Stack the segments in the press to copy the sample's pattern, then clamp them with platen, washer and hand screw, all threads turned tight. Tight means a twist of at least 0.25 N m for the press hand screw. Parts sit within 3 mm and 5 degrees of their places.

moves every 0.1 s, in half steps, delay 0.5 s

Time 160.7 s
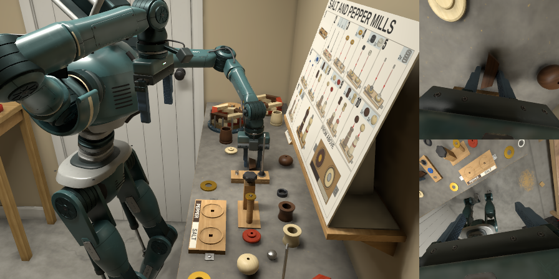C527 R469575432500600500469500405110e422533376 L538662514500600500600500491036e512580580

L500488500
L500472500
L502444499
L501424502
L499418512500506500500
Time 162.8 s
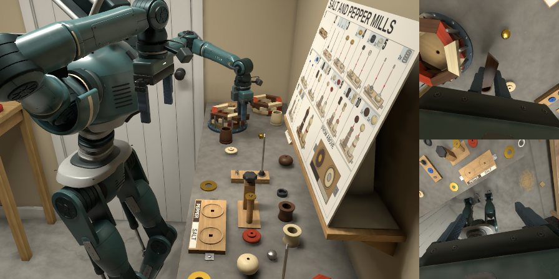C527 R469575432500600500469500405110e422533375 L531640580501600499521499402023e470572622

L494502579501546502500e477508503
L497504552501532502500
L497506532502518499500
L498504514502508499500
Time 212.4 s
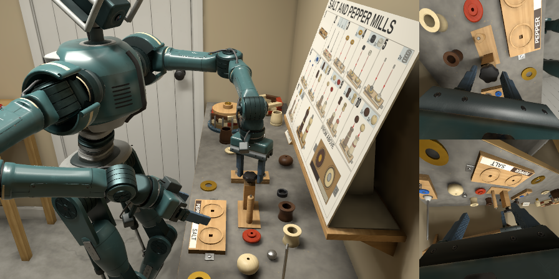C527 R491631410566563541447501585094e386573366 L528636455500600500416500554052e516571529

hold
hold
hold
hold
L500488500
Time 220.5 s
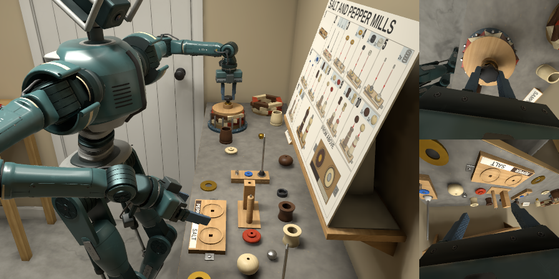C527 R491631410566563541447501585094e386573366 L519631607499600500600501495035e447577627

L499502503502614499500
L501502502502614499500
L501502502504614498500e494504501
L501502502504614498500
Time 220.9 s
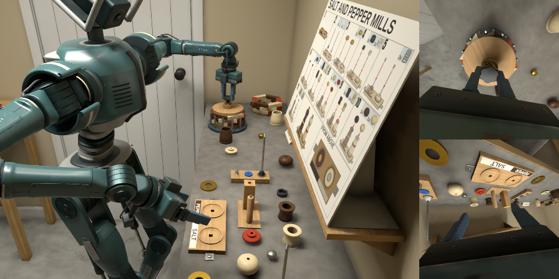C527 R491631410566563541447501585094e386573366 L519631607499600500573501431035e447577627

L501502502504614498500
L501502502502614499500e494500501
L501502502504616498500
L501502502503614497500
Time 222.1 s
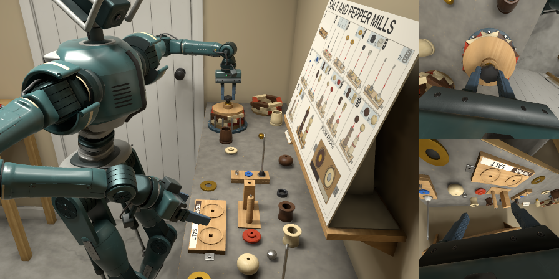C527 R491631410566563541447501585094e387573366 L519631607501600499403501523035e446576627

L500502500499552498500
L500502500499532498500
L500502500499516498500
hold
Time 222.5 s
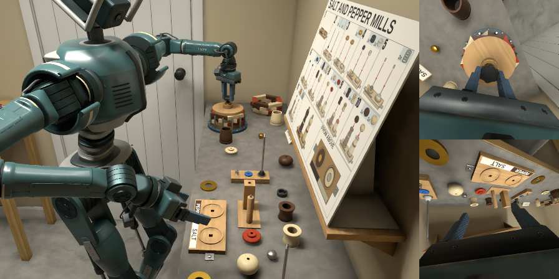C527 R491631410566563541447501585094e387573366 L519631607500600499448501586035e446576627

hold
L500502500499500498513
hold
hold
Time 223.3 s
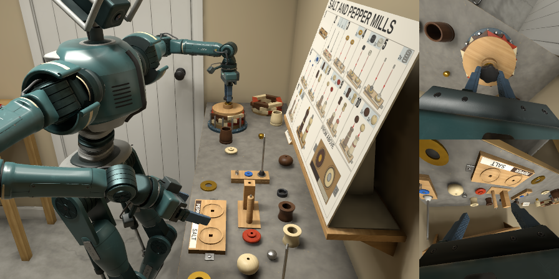C527 R491631410566563541447501585094e387573366 L519631607500600498482502598038e446576627

L500500500500476500500
L500500500500458500500
L500500500500438500500
L500500500500416500500e500502500
L500500500500400500500
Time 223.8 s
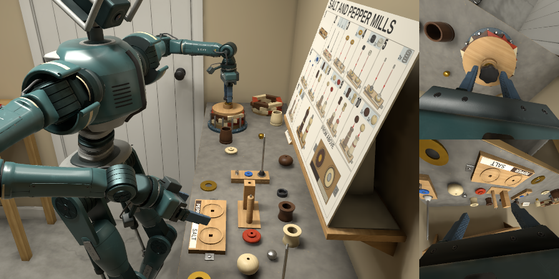C527 R491631410566563541447501585094e387573366 L519631607501600498481502598048e446576627

L500500500499392498500e496506500
L500500500499390498500
L501500502498388501500
L501500502498386501500e500504500
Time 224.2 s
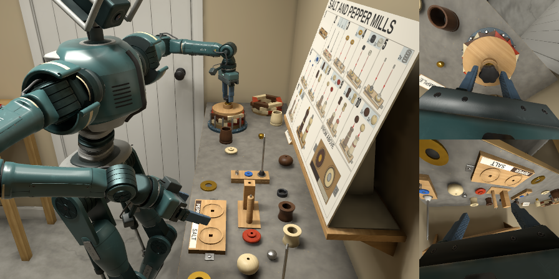C527 R491631410566563541447501585094e386573366 L519631607501600499446502584048e446576627

L500500500500386500500
L500500500499386498500
L500500500499386498500e502502499
L500500500500388500500
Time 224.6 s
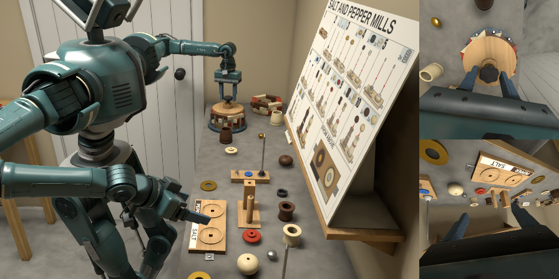C527 R491630410566563541447501585094e386573366 L519631607502600500405502531048e446577627

L500500500500386500500
L500500500500386500500e506500499
L499500498499384498500
L500500500499386498500
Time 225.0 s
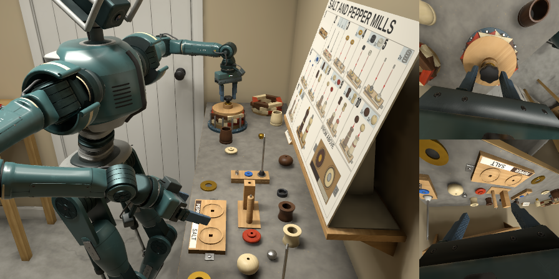C527 R491631410566563541447501585094e386573366 L519632607502600501413502450048e446577627

L500500500498388501500e500506500
L500500500498386501500
L500500500500388500500
L499500498500386500500
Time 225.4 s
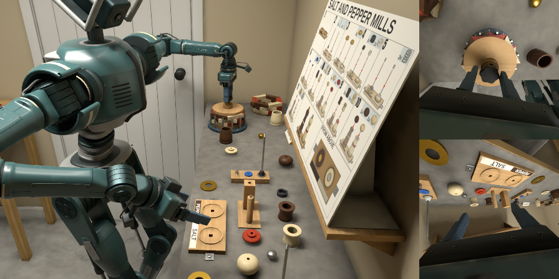C527 R491631410566563541447501585094e386573366 L519631607500600502489502401048e447577627

L499500498499386498500e502502499
L500500500499388498500
L500500500500388500500e502506499
L500500500498394501500
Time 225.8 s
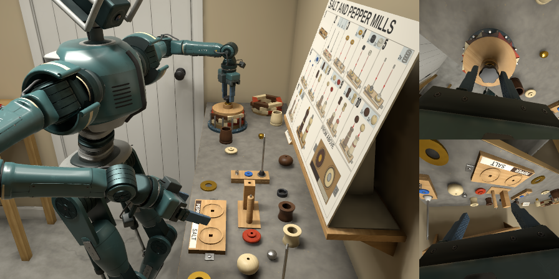C527 R491631410566563541447501585094e386573366 L519631607499600501566502425048e447577627

L502500499500406500500
L500500500500424500500
L500500500500448500500e496508500
L500500500500468500500
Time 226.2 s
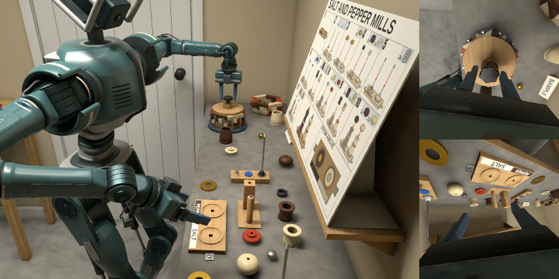C527 R491631410566563541447501585094e386573366 L519631607499600500600501498048e447577627

L500500500500486500500
hold
hold
L500500500500500500460
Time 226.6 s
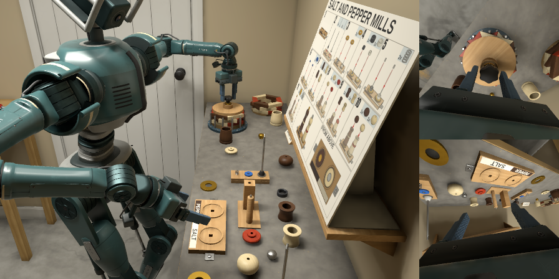C527 R491631410566563541447501585094e386573366 L519631606499600499581501558048e447578627

L500500500500500500460
L500500500500500500460
L500500500500502500462
hold
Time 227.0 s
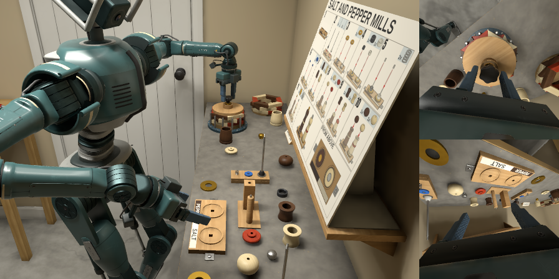C527 R491631410566563541447501585094e386573366 L519631607499600499575501566048e447578627

hold
hold
L499500498500508500500
L499500498500522500500
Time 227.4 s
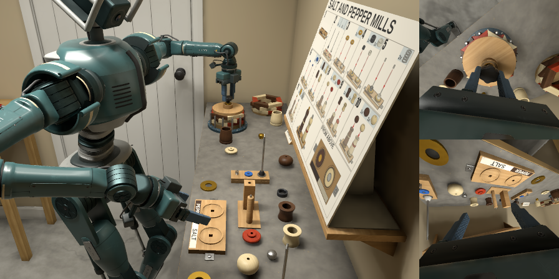C527 R491631410566563541447501585094e386573366 L519631607499600499575501566035e447578627

L500500500500542500500
L500500500500562500500
L500500500500584500500
L500500500500600500500e502502499
L500500500500608500500
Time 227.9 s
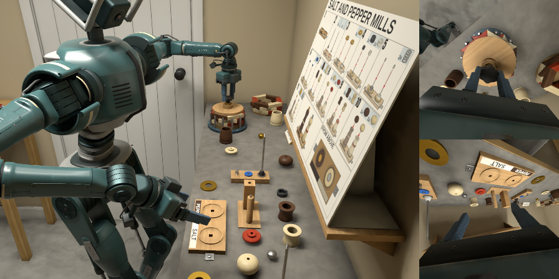C527 R491631410566563541447501585094e386573366 L519631607499600499578501562035e447578627

L500500500500612500500
L500500500503614501500e498500501
L500500500503616501500
L500500500503614501500
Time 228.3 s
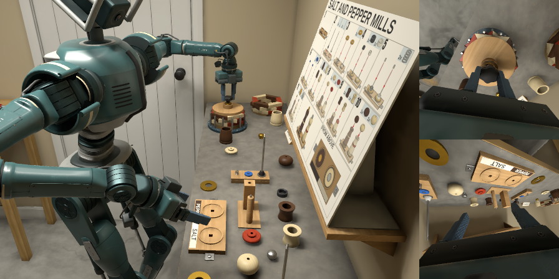C527 R491631410566563541447501585094e386573366 L519631607499600500599501516035e447577627

L500500500502614499500e502498499
L500500500502614499500
L500500500503614501500e500502500
L500500500502614499500
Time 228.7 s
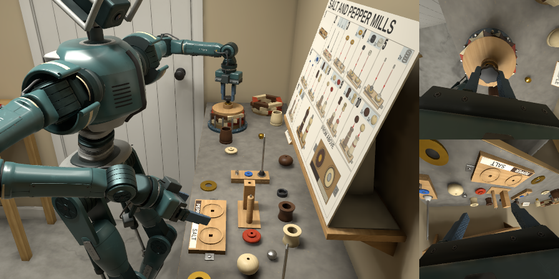C527 R491631410566563541447501585094e387573366 L519632607499600500585501447035e447577627

L502500499502614499500
L502500499504614498500e496502500
L502500499504616498500
L502500499504612498500
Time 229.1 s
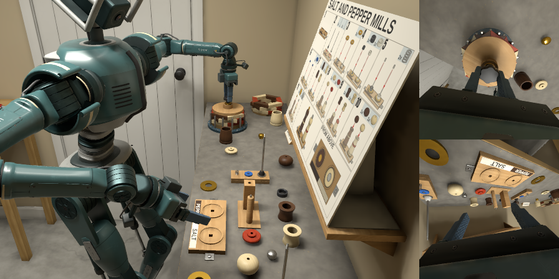C527 R491631410566563541447501585094e386573366 L519632607500600501518501402035e447577627

L502500499504614498500e494504501
L502500499503614497500
L502500499501614497500
L502500499501614497500e500498500
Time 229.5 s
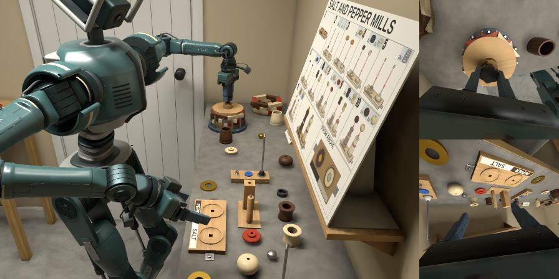C527 R491630410566563541447501585094e386573366 L519632607501600500438501421035e447577627

L502500499501614497500
L502500499501612497500
L502500499501608497500e496504500
L502500499501594497500
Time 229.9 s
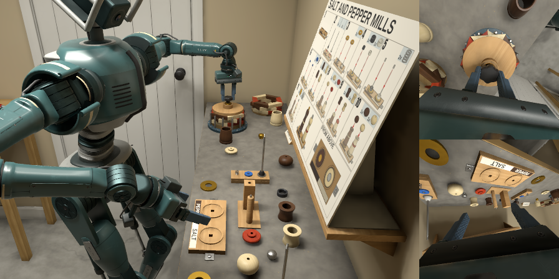C527 R491631410566563541447501585094e386573366 L519632607501600499400501492035e446577627

L502500499501576497500
L502500499499554498500
L502500499499532498500
L502500499499516498500
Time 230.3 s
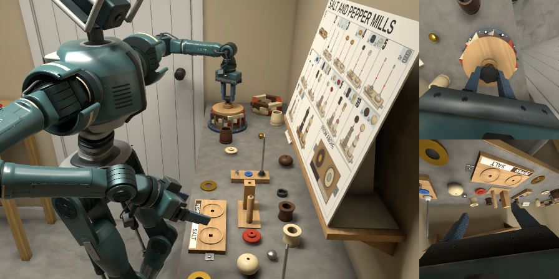C527 R491631410566563541447501585094e386573366 L519632607500600499427501568035e446576627

hold
hold
L502500499499498498513
hold
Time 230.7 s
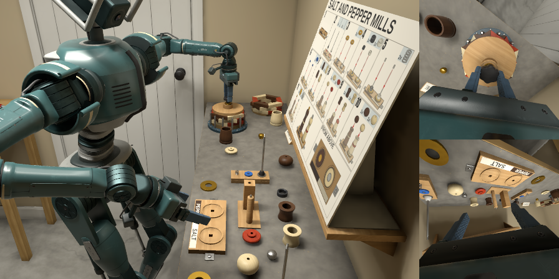C527 R491631410566563541447501585094e386573366 L519632607500600498478501598035e447576627

hold
hold
hold
hold
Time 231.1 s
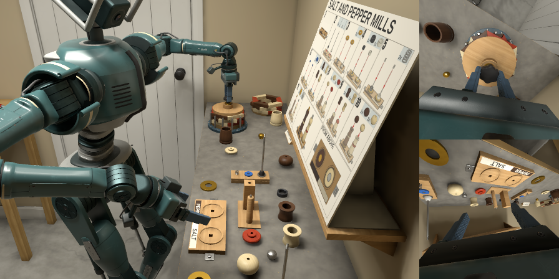C527 R491631410566563541447501585094e386573366 L519632607500600498482501598035e447576627

hold
L498500501500490500500
L498500501500476500500
L500500500500452500500e496508500
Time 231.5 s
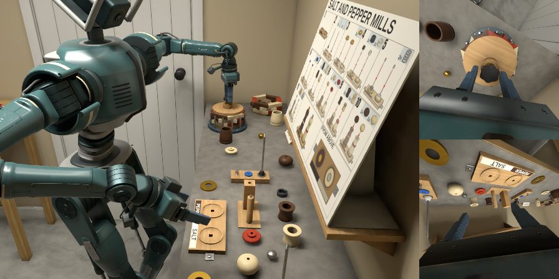C527 R491631410566563541447501585094e386573366 L520632606500600498482502598048e447576627

L502500499500430500500
L502500499500406500500
L500502500500390500500
L498500501499382498500e496504500
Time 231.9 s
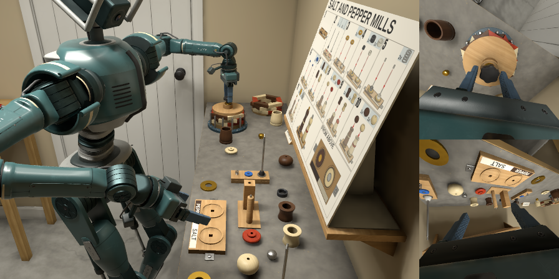C527 R491631410566563541447501585094e386573366 L519632607501600498474502596048e446576627

L500500500499378498500
L500500500499380498500
L500500500498378501500e500506500
L500500500498378501500
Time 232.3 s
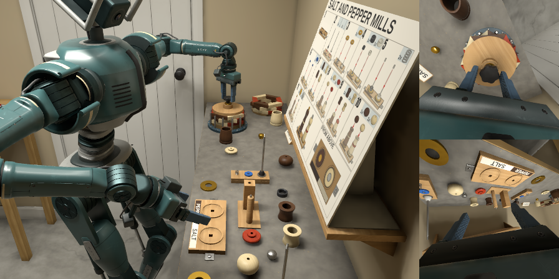C527 R491631410566563541447501585094e387572366 L520632606501600499428502569048e446576627

L501500502500376500500
L500500500500378500500e500502500
L498500501499378498500
L498500501499376498500
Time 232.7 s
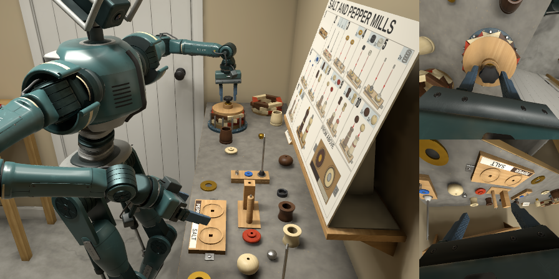C527 R491631410566563541447501585094e387573366 L519632607502600501401502489048e446576627

L498500501500380500500e504498500
L500500500500380500500
L500500500500378500500e500508500
L500500500497376499500
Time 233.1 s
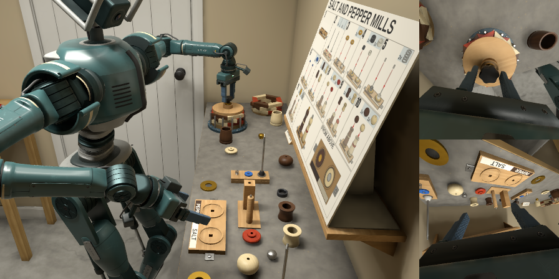C527 R491630410566563541447501585094e387572366 L519632607501600501458502409048e446577627

L500500500497378499500
L499500498500378500500
L499500498500378500500e502504499
L500500500500378500500
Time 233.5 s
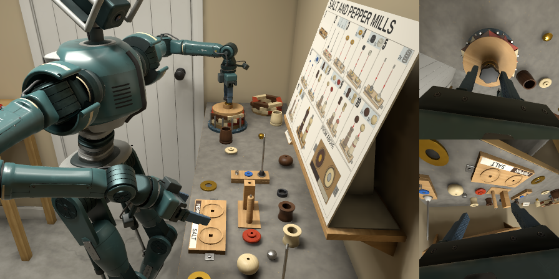C527 R491631410566563541447501585094e386573366 L519632607499600502543502410048e447577627

L500500500500382500500
L499500498498398501500e500502500
L500500500499416498500
L501500502499440498500
